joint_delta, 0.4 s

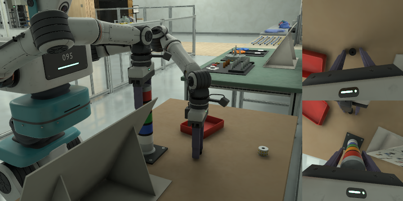R joints 114 0 -102 86 -65 81 -109, 402 67 920, 0 0 -100, 17 -99 0, 76. L joints 100 15 -124 64 -65 67 48, 573 136 775, 0 0 -100, 13 -99 0, 56. Torso joints 273. Base. Camera 837 -693 1265, -45 83 -33, 89 46 -4

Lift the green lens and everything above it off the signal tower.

R501500502499501502499468 B500500500
